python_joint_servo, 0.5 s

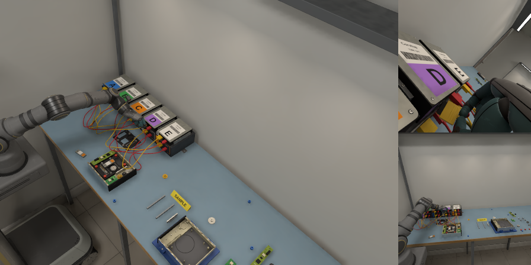R joints 31 62 43 72 75 -79 -58, 613 -211 81, 14 -37 -92, 13 -91 39, 0, tips 15 30 90, 16 42 92, 5 37 53. Torso joints 565. Base. Camera -65 -1083 1203, 55 43 -72, 68 -72 10
arm.servo_j([0.541, 1.084, 0.748, 1.257, 1.316, -1.379, -1.016])
arm.gripper.move(0.000)
arm.move_thumb(0.015, 0.030, 0.090)
arm.move_index(0.016, 0.042, 0.092)
arm.move_middle(0.005, 0.037, 0.053)
torso.move(0.565)
base.move(0.000, 0.000, 0.000)

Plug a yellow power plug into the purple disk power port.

arm.servo_j([0.529, 1.088, 0.728, 1.278, 1.271, -1.386, -0.866])
arm.move_thumb(0.016, 0.036, 0.088)
arm.move_index(0.018, 0.036, 0.088)
arm.move_middle(0.005, 0.037, 0.054)
